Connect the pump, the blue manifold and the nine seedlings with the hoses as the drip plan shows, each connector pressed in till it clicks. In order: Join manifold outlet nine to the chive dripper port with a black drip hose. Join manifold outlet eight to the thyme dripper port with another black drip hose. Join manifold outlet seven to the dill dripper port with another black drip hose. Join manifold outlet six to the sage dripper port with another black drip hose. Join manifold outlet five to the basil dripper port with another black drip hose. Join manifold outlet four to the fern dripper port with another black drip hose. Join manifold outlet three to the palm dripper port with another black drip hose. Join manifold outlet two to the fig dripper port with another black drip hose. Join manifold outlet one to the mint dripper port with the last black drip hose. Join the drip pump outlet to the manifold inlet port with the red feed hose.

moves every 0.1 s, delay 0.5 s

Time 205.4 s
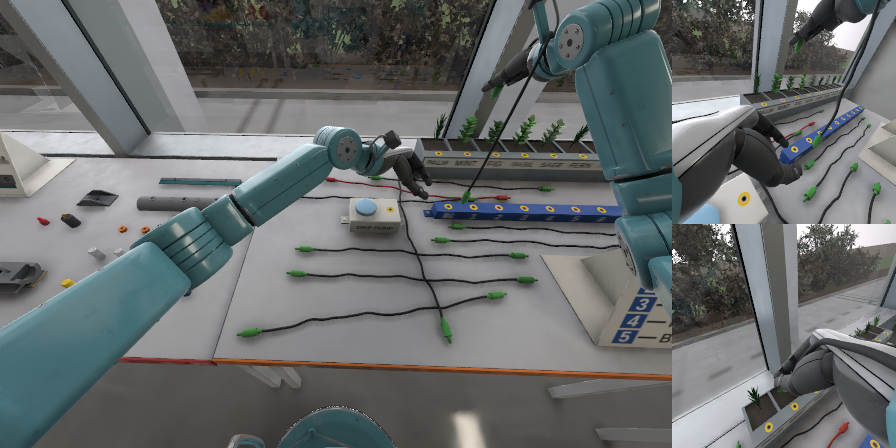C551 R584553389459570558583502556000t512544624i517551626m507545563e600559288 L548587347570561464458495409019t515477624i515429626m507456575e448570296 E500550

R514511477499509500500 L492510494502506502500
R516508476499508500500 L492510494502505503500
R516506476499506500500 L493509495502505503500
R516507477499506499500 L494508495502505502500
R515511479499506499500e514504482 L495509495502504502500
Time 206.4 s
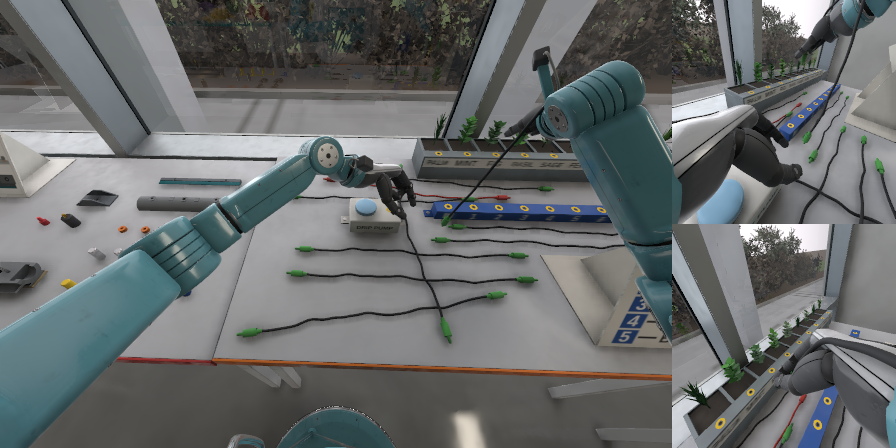C551 R596568369480571567597503525000t512544624i517551626m507545563e610571274 L539596341557569455438500421019t515477624i515429626m507456575e443574295 E500550

hold
hold
hold
hold
hold
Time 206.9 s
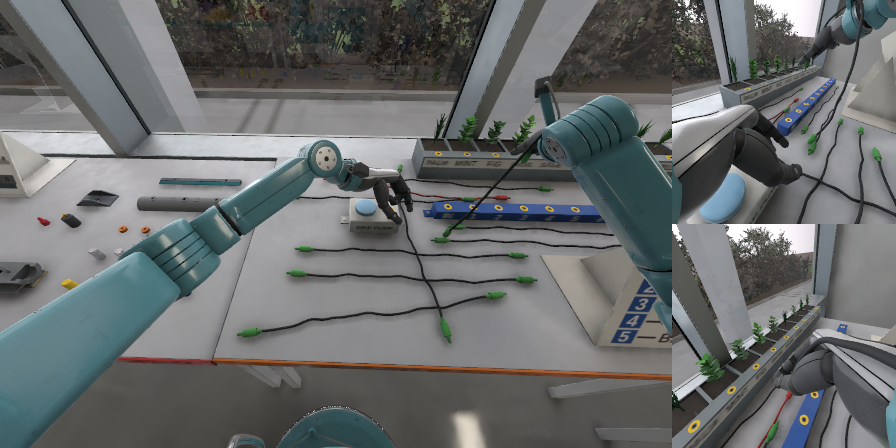C551 R600575364484571568598502520000t512544624i517551626m507545563e613574268 L538599340554570454435500424019t515477624i515429626m507456575e443574295 E500550

hold
hold
hold
hold
hold
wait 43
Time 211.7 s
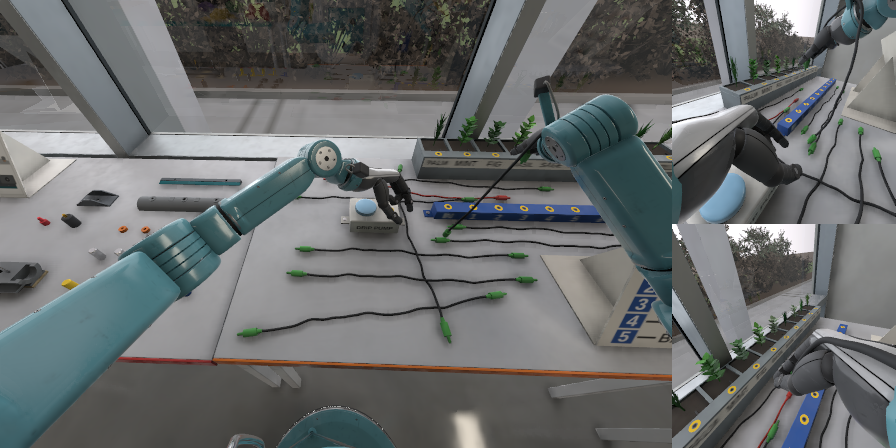C551 R600575364484572568598502520000t512544624i517551626m507545563e613574268 L538599340554570454435500424019t515477624i515429626m507456575e443574295 E500550

hold
L512504500504496499500
L524510499508492498500
L532515494511490496500
L533517491513491495500
L527516496514494493500
L519514504514496492500e508510493
L515513506510497494500e507502499
R500500500 L515512503507498496500e510497501
L510507500
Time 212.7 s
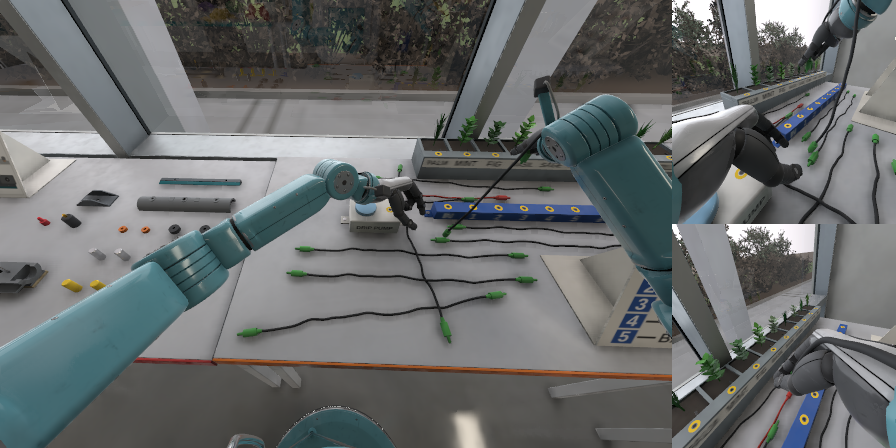C551 R600575364484572568598502520000t512544624i517551626m507545563e613574268 L548604339561573469444512418019t515477624i515429626m507456575e446578293 E500550

hold
L500501500
hold
hold
hold
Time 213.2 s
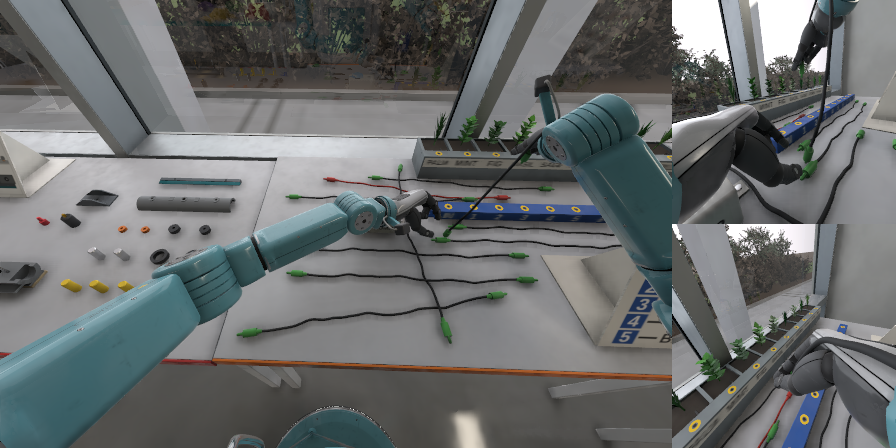C551 R600575364484571568598502520000t512544624i517551626m507545563e613574268 L558610340570570486451532419019t515477624i515429626m507456575e451582289 E500550

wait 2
L507502496t500499500i500504500e504498501
L513504493t500496500e509496501
L515503492e510495501
L513501493i501505499e508495501
L508500495t500493499i501509498m500500498
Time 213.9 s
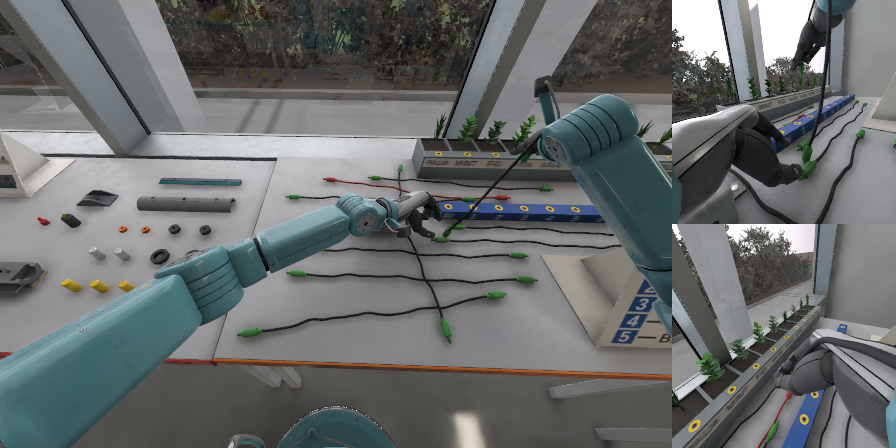C551 R600575364484572568598502520000t512544624i517551626m507545563e613574268 L559610340570570487451533419019t515477624i515429626m507456575e452582289 E500550

Lt500492498i501509497m500500497
Lt499500500i499497500m499500500
hold
Lt500505501i499493502m500500502
Lt500502501
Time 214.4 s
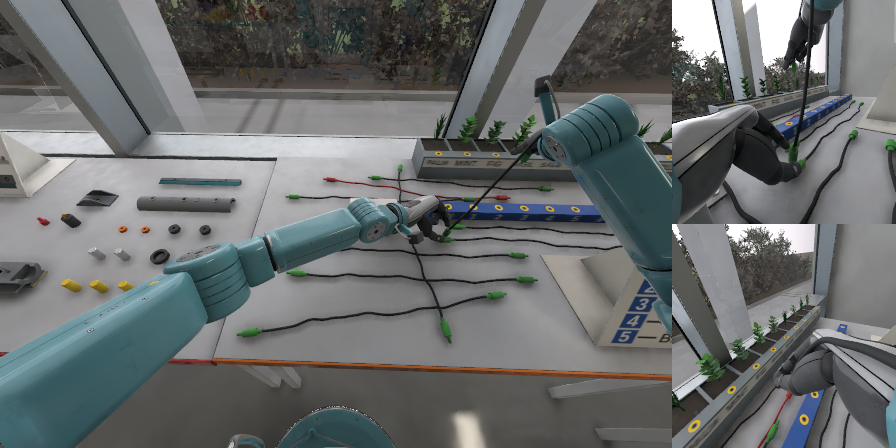C551 R600575364484572568598502520000t512544624i517551626m507545563e613574268 L564612337570570486451533419013t515473624i515433626m507456575e456580290 E500550

hold
L499500501
L499501502i500501500
L499501503e500493505
Le500493504
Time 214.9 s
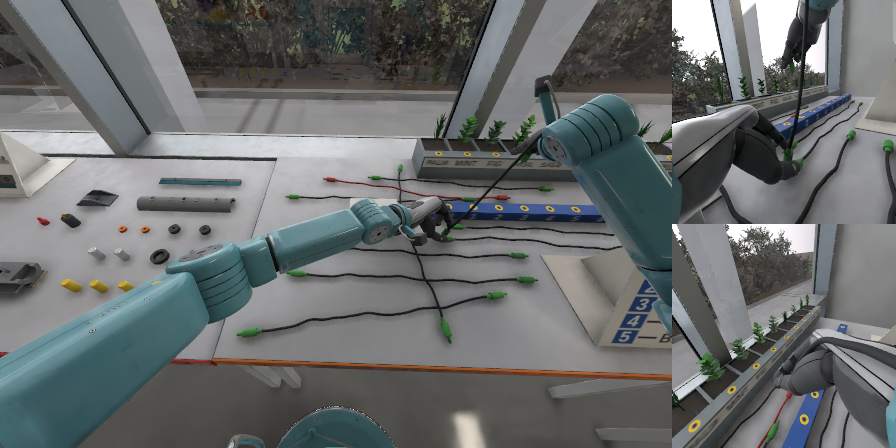C551 R600575364484571568598502520000t512544624i517551626m507545563e613574268 L565611337570570486451533419011t515471624i515434625m506456574e456580290 E500550

hold
hold
hold
hold
hold
L500500501499500500500
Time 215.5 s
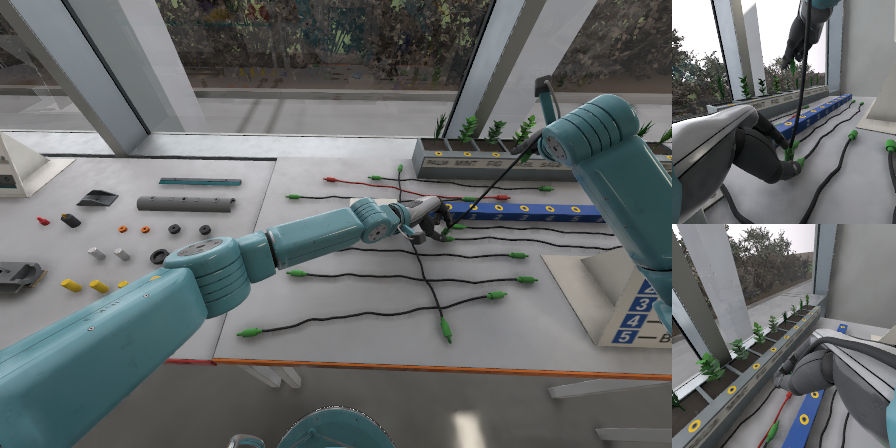C551 R600575364484571568598502520000t512544624i517551626m507545563e613574268 L565612337570570487451533419012t515472625i515433626m506456574e456578291 E500550

L500500502
hold
hold
hold
hold
